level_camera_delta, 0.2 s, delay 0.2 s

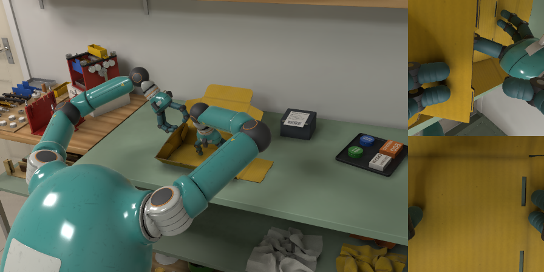R -19 921 1475, 18 92 34, 92 -4 -38, 106, tips 0 -62 146, 12 61 146, -12 61 147. L -139 806 1495, 59 76 -28, 69 -65 -33, 45, tips 0 32 129, 12 -30 131, -12 -31 131. Base. Camera 942, -3 49 87, 100 7 0

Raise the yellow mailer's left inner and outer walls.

R499513500499500500485t500502501i500500500m500485502 L452475533511497514500t500500500i500499500m500500500 B500500500
